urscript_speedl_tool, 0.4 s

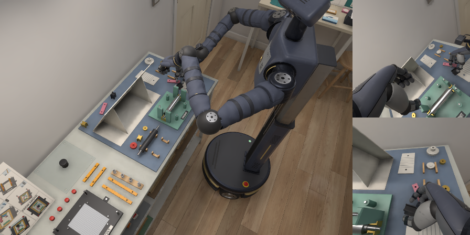R 63 1127 1071, -20 75 -63, -71 33 62, 20, tips 15 22 124, 15 71 125, 7 43 74, -10 40 66, -21 39 59. L 8 873 879, 0 100 0, 71 0 -70, 43, tips 15 -18 124, 22 -75 125, 4 -75 125, -12 -76 122, -28 -78 109. Base. Camera 1194, 3 82 57, 100 -4 0

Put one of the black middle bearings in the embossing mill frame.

speedl(in_tool([-0.010, 0.005, 0.011, 0.00, 0.01, 0.01]), a=5) # right
rq_move(201) # right
set_thumb([0.000, 0.000, 0.000]) # right
set_index([0.000, 0.000, 0.000]) # right
set_middle([0.000, 0.000, 0.000]) # right
set_ring([0.000, 0.000, 0.000]) # right
set_little([0.000, 0.000, 0.000]) # right
speedl(in_tool([0.000, 0.000, 0.000, 0.00, 0.00, 0.00]), a=5) # left
rq_move(142) # left
set_thumb([0.000, 0.000, 0.000]) # left
set_index([0.000, 0.000, 0.000]) # left
set_middle([0.000, 0.000, 0.000]) # left
set_ring([0.000, 0.000, 0.000]) # left
set_little([0.000, 0.000, 0.000]) # left
set_base([0.000, 0.000, 0.000])
